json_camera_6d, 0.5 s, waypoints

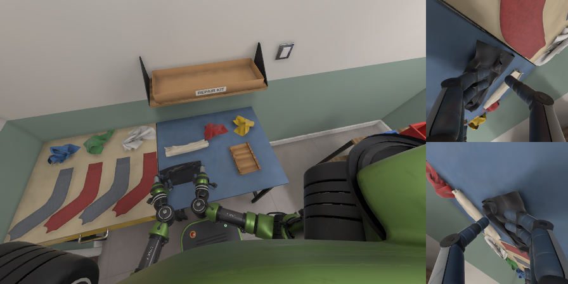R -82 173 869, -22 -20 96, -29 95 13, 27, tips 0 -22 145, 12 21 146, -12 21 146. L -266 210 848, -10 -22 97, -62 -75 -24, 26, tips 0 22 145, 12 -21 147, -12 -21 146. Base. Camera 1669, 0 -53 -85
{"right": {"position": [-0.082, 0.173, 0.869], "rotation": [0.931, 0.251, 0.266, -0.293, 0.947, 0.131], "gripper": 0.027, "thumb": [0.000, -0.022, 0.145], "index": [0.012, 0.021, 0.146], "middle": [-0.012, 0.021, 0.146]}, "left": {"position": [-0.266, 0.210, 0.848], "rotation": [-0.776, 0.628, 0.063, -0.623, -0.746, -0.237], "gripper": 0.026, "thumb": [0.000, 0.022, 0.145], "index": [0.012, -0.021, 0.147], "middle": [-0.012, -0.021, 0.146]}, "base": [0.000, 0.000, 0.000]}

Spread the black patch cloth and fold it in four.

{"right": {"position": [-0.074, 0.161, 0.830], "rotation": [0.976, 0.176, 0.130, -0.145, 0.966, -0.214], "gripper": 0.027, "thumb": [0.000, -0.022, 0.145], "index": [0.012, 0.021, 0.146], "middle": [-0.012, 0.022, 0.147]}, "left": {"position": [-0.266, 0.200, 0.807], "rotation": [-0.797, 0.595, -0.102, -0.604, -0.788, 0.121], "gripper": 0.026, "thumb": [0.000, 0.023, 0.145], "index": [0.012, -0.021, 0.147], "middle": [-0.012, -0.021, 0.146]}, "base": [0.000, 0.000, 0.000]}
